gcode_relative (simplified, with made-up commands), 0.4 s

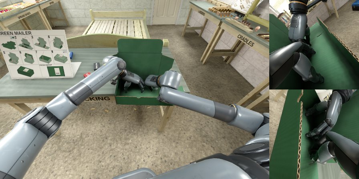R 542 -243 801, 28 -31 -91, 80 60 4, 2, tips 14 34 124, 24 52 124, 6 53 122, -13 53 120. L 557 -131 798, 1 -2 -100, 15 99 -2, 80, tips 17 2 123, 28 -95 125, 6 -94 125, -17 -95 121. Base. Head -15 48. Camera 121 -19 1304, 65 -17 -74, -26 -97 0

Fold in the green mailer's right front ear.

T1 G91 G1 X0.4 Y0.4 Z27.3 A0.0 B0.0 C0.0 S39.4
T1 M100 (thumb) 1.8 -17.9 -0.9
T1 M100 (index) 2.5 26.1 -1.0
T1 M100 (middle) 0.0 17.3 1.4
T1 M100 (ring) -1.5 17.8 0.9
T2 G91 G1 X0.0 Y-0.5 Z-0.1 A0.0 B0.0 C0.0 S81.4
T2 M100 (thumb) -0.3 -1.3 0.1
T2 M100 (middle) 0.0 -1.4 -0.1
